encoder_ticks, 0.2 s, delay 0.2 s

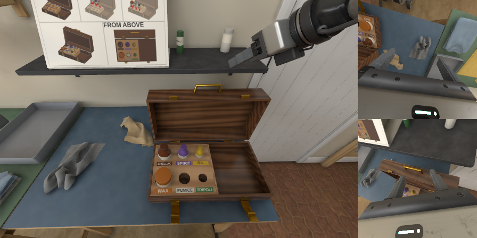R joints 88 60 -61 122 -103 74 34, 477 -166 418, 64 36 -68, 49 -87 0, 63. L joints 168 87 -136 120 109 -115 37, 291 385 382, 0 0 -100, -3 100 0, 110. Torso joints 485. Base. Head 0 45. Camera 121 0 560, 71 0 -71, 0 -100 0
3044,2728,1355,3440,879,2888,2436,63,3956,3043,495,3409,3290,737,2465,110,485,0,0,2048,2048,2561

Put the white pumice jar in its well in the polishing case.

3117,2619,1306,3281,768,2976,2544,63,3957,3042,496,3407,3292,736,2465,110,483,0,0,2048,2049,2560
